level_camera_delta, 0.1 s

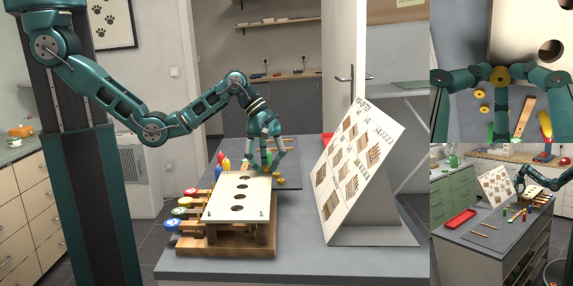R 107 351 934, 0 100 1, -84 0 55, 24, tips 0 -22 152, 17 10 152, -17 10 152. Base. Camera 466, -3 28 96, 100 10 0

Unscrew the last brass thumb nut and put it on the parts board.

R500501500500558501504t500497500i501501499m499501499
